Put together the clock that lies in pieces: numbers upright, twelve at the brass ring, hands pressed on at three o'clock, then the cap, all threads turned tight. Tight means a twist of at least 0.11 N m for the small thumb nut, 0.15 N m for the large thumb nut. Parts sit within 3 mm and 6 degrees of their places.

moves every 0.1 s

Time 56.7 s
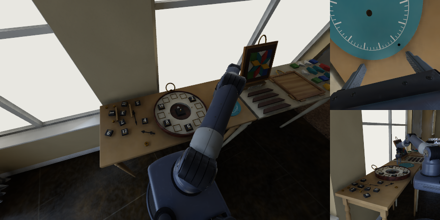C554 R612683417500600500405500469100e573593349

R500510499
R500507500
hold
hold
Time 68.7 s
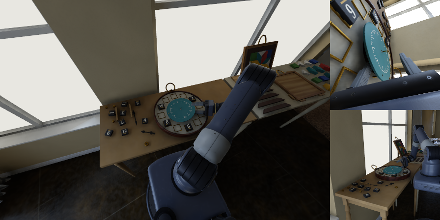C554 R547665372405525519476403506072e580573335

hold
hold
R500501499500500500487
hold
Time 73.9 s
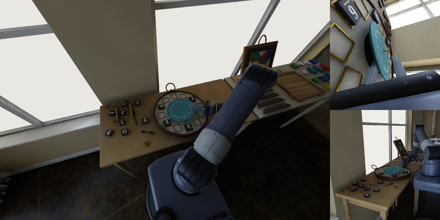C554 R548665371405526520475403505040e581573334

R498501500500500500519
R498501500
R498501500500500500518
R498501500
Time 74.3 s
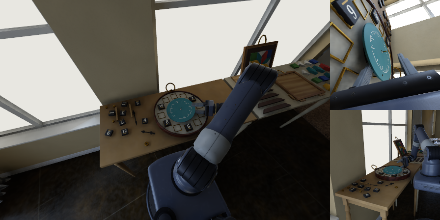C554 R547665371405526520475403505068e580572334

R498501500
hold
hold
hold
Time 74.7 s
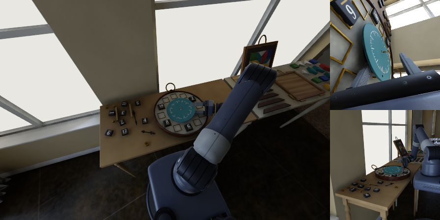C554 R546665371405526520475403505072e580572334

R500501500500500500487
hold
hold
hold
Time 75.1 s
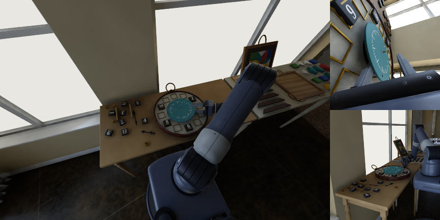C554 R546665371405526520475403505059e580572334

R500501500500500500486
hold
hold
hold
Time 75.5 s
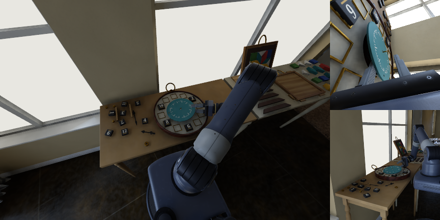C554 R546665371405526520475403505045e580573334

R500500499501500500486
hold
R501501499500500500481
R502501500
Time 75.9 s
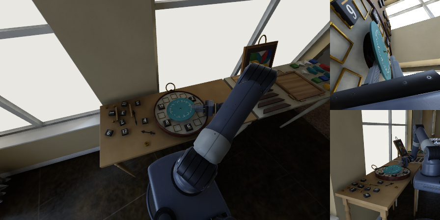C554 R547665371405526520475403505022e580572334

R502501500500500500478
R501501499
R501501499
R502500499
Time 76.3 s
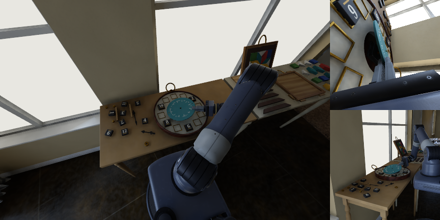C554 R547665371406526520475403505005e581573334

hold
hold
R502499500
R502496500
R502492499
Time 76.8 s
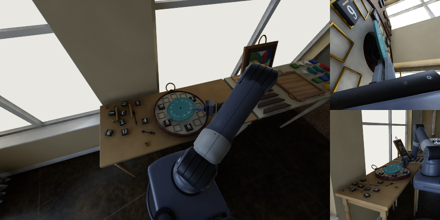C554 R547664371406526520474404505004e581572333

R502489499
R502489500
R501489500
R500492500
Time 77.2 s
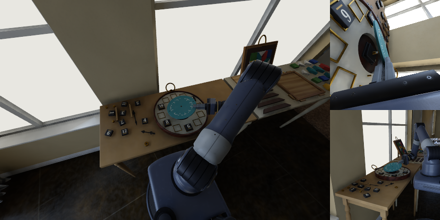C554 R548659371406526520474403505004e579568332

R500494499
hold
hold
hold
R499503500
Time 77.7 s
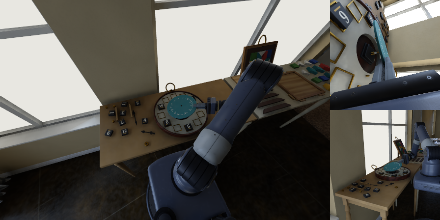C554 R548658371406526520474403505004e579567331

R499506500500501501500
R499509500
R499510500499500501500
R500510501
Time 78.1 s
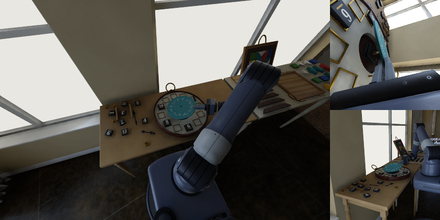C554 R548661371405525521475403506004e580570332

R500510500
R500509500
R500507500
hold
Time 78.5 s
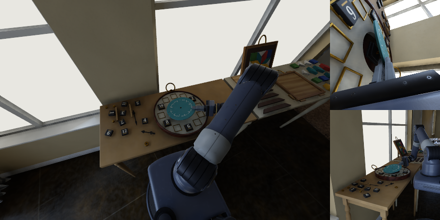C554 R548665371405524520477403506004e581573334

R500502500500500498513
hold
hold
R499501499
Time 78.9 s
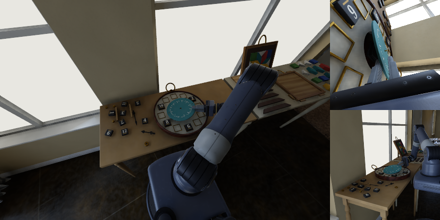C554 R548665371406526520475403506017e581573334

R499501499500500500514
R499501500
R498500500500500500519
R498500500
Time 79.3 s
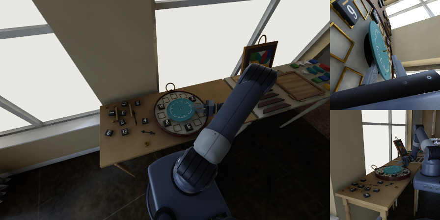C554 R547665371406526520475403506040e581573334

R498501500501500500519
R498501500
R498501500500500501518
R498501501
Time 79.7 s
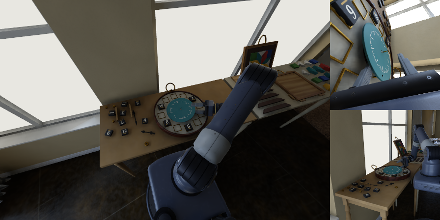C554 R546665371405525520475403505068e580573334

hold
R499501500
hold
hold
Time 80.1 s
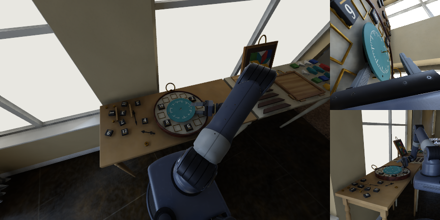C554 R546665372405525520476403505072e580573334

hold
R500500500500500499487
hold
R500501499500500500500
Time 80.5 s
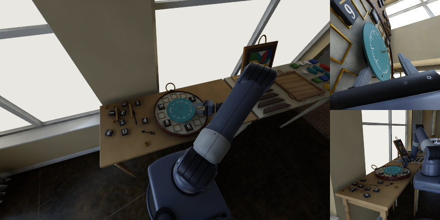C554 R546665372406526520475403505061e580572334

hold
R500501500500500500486
hold
hold
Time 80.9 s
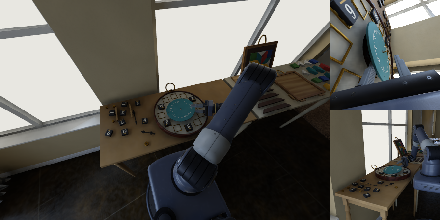C554 R546665372405526520475403506045e580572334

hold
R500501499500500500486
hold
R501501499500500500481
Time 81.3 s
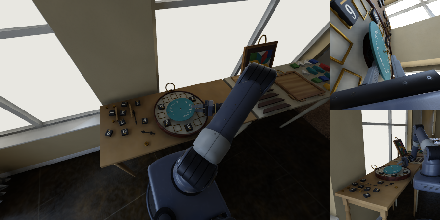C554 R546665371405526520475403506031e580572334

hold
R502500500500500500478
hold
R502501499
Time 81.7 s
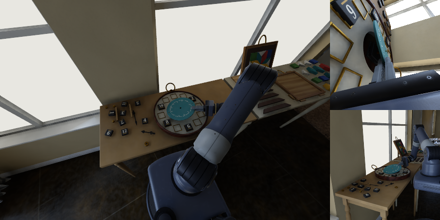C554 R547665371406526520475403506005e580573334

hold
R502501499
hold
R502499500
R502496500
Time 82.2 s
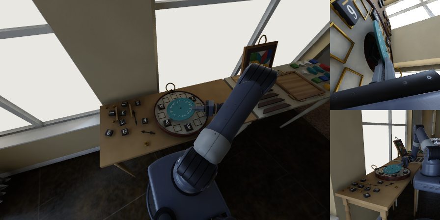C554 R547665371406526520475403506004e581573334

R502493500
R502490499
R502489499
R501489499
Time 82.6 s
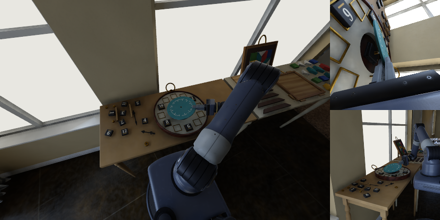C554 R548661371406526520475403506004e580569332

R500491500
R500494500500500501500
R500497500
hold
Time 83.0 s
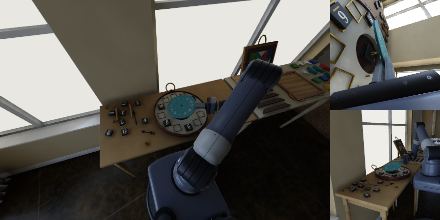C554 R548658371405526520475403506004e579567331

hold
R499503499
R498506499
R498509500501501500500
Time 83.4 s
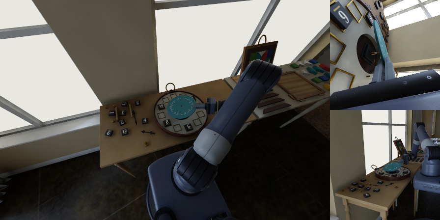C554 R547659371405525520475403506004e579568332

R499510500
R500510499
R500510500
R500509500
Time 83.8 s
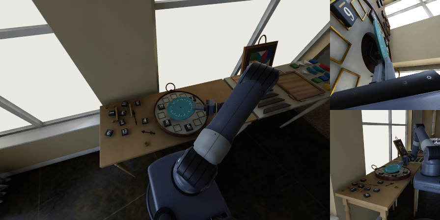C554 R547663371406526521475403505004e580571333

R500507500
hold
R500502500500500499513
hold
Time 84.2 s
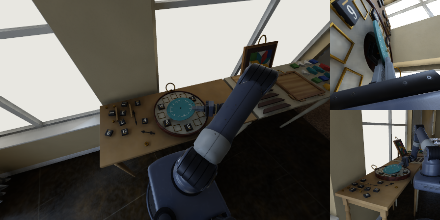C554 R547665371406525521475403505009e581573334

R499501500
hold
R499500500500500500514
hold
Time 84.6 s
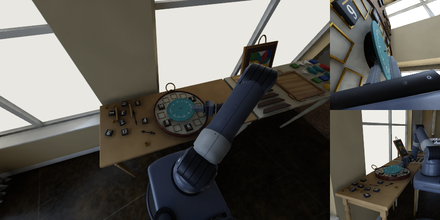C554 R547665371406526521475403505026e581572334

R499501500500500500519
R498501500
R498501500500500500519
R498501500
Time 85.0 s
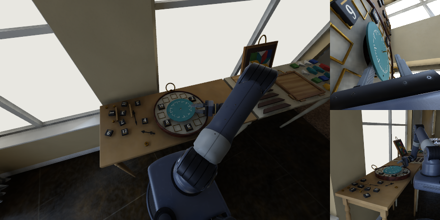C554 R546665371406526521475403505054e580572334

R498501500500500500518
R498501500
R498501500
hold
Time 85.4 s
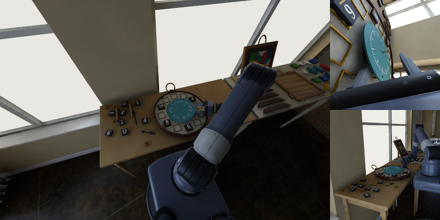C554 R546665371406526521475403505072e580572334

hold
hold
R503501500
R506501500
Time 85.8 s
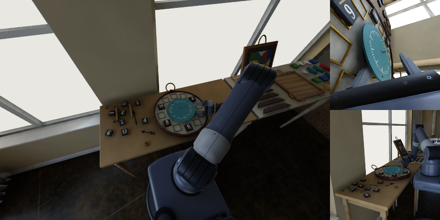C554 R546665371406526521475403505072e580572334

R509500500
R511500500
R512501500
R513501500
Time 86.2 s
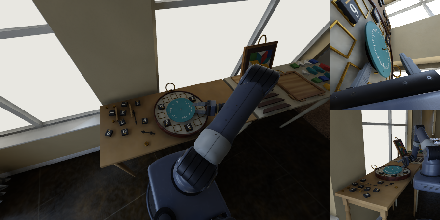C554 R551665372406526521475403505072e582573333

R510501500
R507501500
hold
hold
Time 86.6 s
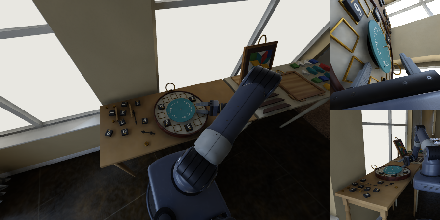C554 R554665372406525521475403505072e584574332

R500501500
hold
hold
R500497500
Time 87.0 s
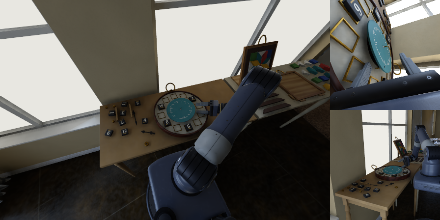C554 R554665372406526521475403505072e584574332

R500492500
R500488500
R499486500
R497487499
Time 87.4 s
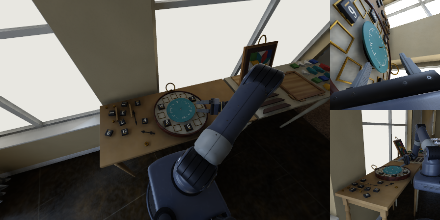C554 R554660372406526521475403506072e582570331

R495489499
R490494499
R486498499
R485501499
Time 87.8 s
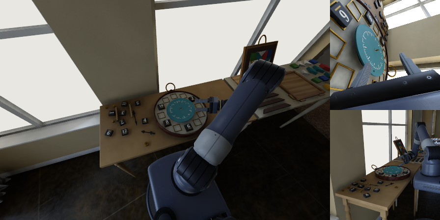C554 R550657372406526521475403505072e579567330

R487503499
R492504499
R496505500
R499504500
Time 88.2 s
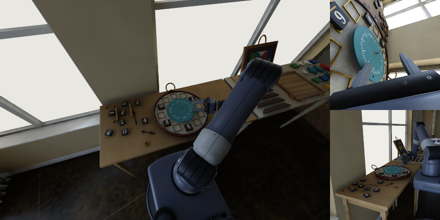C554 R546658371406526521475403505072e578567331

hold
hold
R500502500
R500504500
R500506500
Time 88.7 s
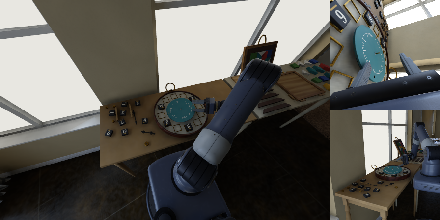C554 R546659371406526521475403505072e578567332

R500507499
R500507499
R500506500
R500506500
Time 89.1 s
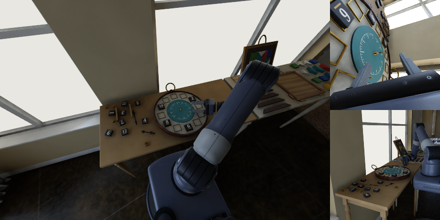C554 R546661371406526521475403505072e579569333

R499506500
R499507499
R500507499
R501506500
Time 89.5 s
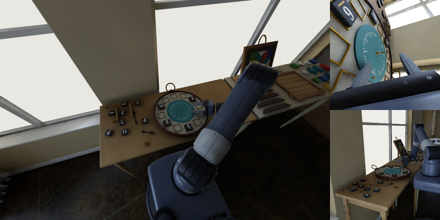C554 R546664371406526521475403505072e580571333

R500506500
hold
hold
R500501500
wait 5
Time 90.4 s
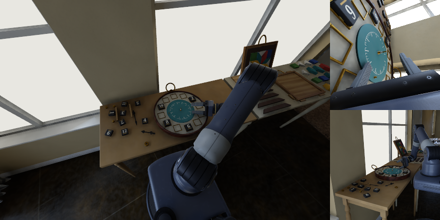C554 R546665371406526521475403505072e580572334

R499498500
R499494500
R500491499
R500490499
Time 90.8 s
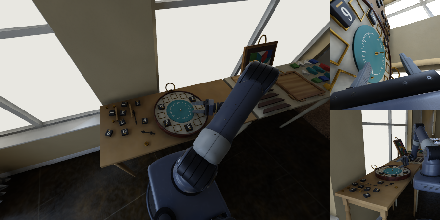C554 R546662371406526521475403505072e580570333

R500489500
R500489500
R504491500
R508495500
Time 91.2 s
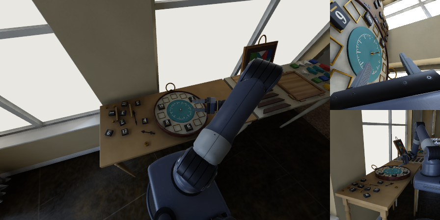C554 R548657371406526521475403505072e578567331

R512498501
R514500501
R514501501
R511501500
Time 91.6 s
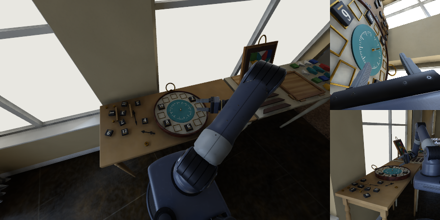C554 R553657372406526521475403505072e581568330

R505501500
hold
hold
R495499500500498498500
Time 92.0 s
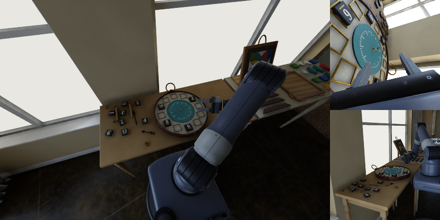C554 R554657372406526521475403505072e581568330

R487498499500495496500
R473500497499489491500
R460501496499483487500
R451500493500478483500
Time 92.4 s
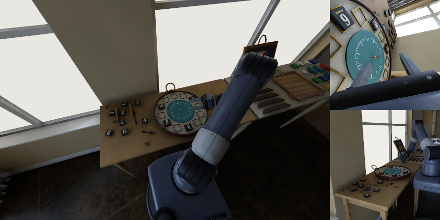C554 R540656371409541502459409500072e572562332

R446500490502473480482
R447502487505470478500
R449505485508468477500
R454509486510468479500
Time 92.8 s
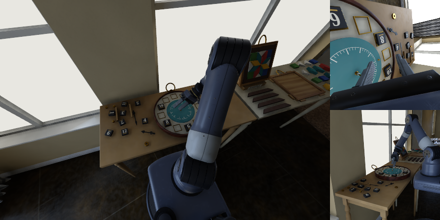C554 R518657365434569470439428468054e547551333

R456512487513466480500
R458513489515466482500
R459512491517466484500
R459512494519465487500
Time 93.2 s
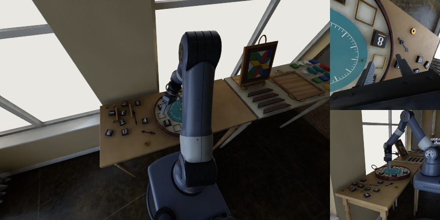C554 R500663361474590465452456424054e524545330

R458512495519465490500
R455512495520465492500
R452514495520466495500
R454518494518470497500
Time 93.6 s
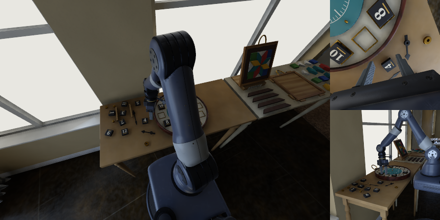C554 R479668360498599486496486401054e506543322

R460521494515475499500
R471520494511481500500
R482516496506489500500
R492509498503495501500
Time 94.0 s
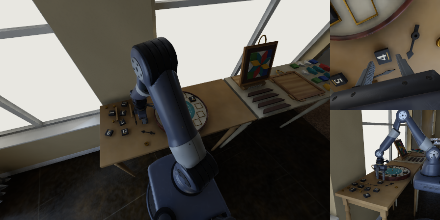C554 R468676358500600500521500402054e495546320

hold
hold
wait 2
R501501500
R502501500
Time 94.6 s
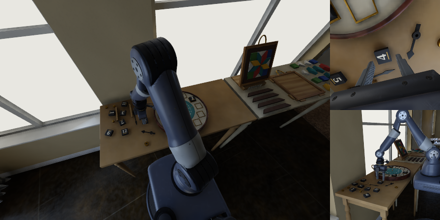C554 R468676358499600500521500402054e495546320

hold
hold
hold
R500504501
R501508503
